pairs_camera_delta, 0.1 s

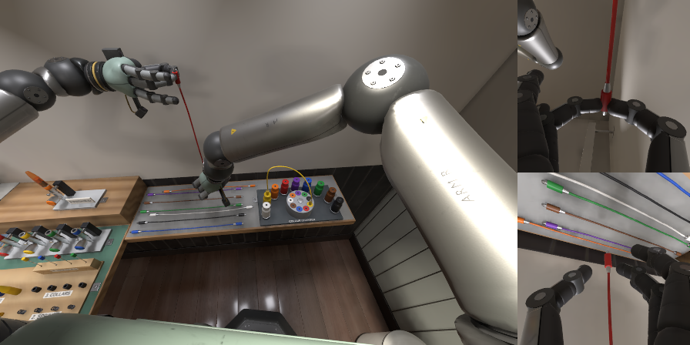R -168 49 653, -29 28 91, -82 41 -39, 29, tips 0 -24 144, 23 41 146, 0 23 147, -23 42 147. L -187 -222 405, 100 -4 5, -7 -72 69, 4, tips 0 13 129, 23 -78 145, 0 -9 130, -23 -78 145. Base. Camera 1513, 0 -69 -72

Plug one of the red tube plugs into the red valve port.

R: position x=-15 y=-3 z=+17 rotation rx=-1.1 ry=+0.0 rz=+0.0 grip=-1 thumb thumb_x=+0 thumb_y=+0 thumb_z=+0 index index_x=+0 index_y=+0 index_z=+1 middle middle_x=+0 middle_y=+1 middle_z=+0 ring ring_x=+0 ring_y=+0 ring_z=+1 | L: position x=-1 y=+0 z=+1 grip=-4 thumb thumb_x=+0 thumb_y=-16 thumb_z=-10 index index_x=+0 index_y=-1 index_z=+0 middle middle_x=+0 middle_y=+27 middle_z=-23 ring ring_x=+0 ring_y=+0 ring_z=+0 | base forward=+0 left=+0 turn_left=+0.0
